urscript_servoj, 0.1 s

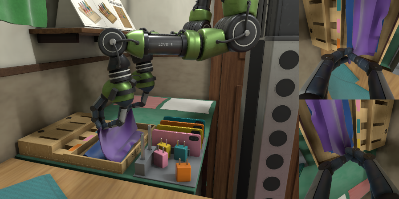R joints -48 9 81 11 -95 64, 416 100 114, 46 -12 -88, 85 -23 47, 0, tips 0 1 140, 12 -2 145, -12 9 143. L joints 13 -5 97 -6 -103 -29, 464 290 113, 45 -12 -89, -86 23 -47, 0, tips 0 5 142, 12 -2 146, -12 -8 142. Torso joints 803. Base. Camera 290 913 350, 6 -97 -25, -100 -6 -1
servoj([-0.8458, 0.1634, 1.4109, 0.1866, -1.6588, 1.1147]) # right
rq_move(255) # right
set_thumb([0.000, 0.001, 0.140]) # right
set_index([0.012, -0.002, 0.145]) # right
set_middle([-0.012, 0.009, 0.143]) # right
servoj([0.2276, -0.0797, 1.6914, -0.1015, -1.7993, -0.5009]) # left
rq_move(255) # left
set_thumb([0.000, 0.005, 0.142]) # left
set_index([0.012, -0.002, 0.146]) # left
set_middle([-0.012, -0.008, 0.142]) # left
set_torso([0.803])
set_base([0.000, 0.000, 0.0000])

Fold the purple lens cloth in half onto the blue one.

servoj([-0.8960, 0.1325, 1.5062, 0.1653, -1.7037, 1.1723]) # right
set_thumb([0.000, 0.015, 0.131]) # right
set_index([0.012, -0.020, 0.134]) # right
set_middle([-0.012, 0.000, 0.138]) # right
servoj([0.2614, -0.1447, 1.8103, -0.0957, -1.8167, -0.5368]) # left
set_thumb([0.000, -0.013, 0.131]) # left
set_index([0.012, 0.020, 0.134]) # left
set_middle([-0.012, 0.001, 0.139]) # left
set_base([0.000, 0.000, 0.0004])
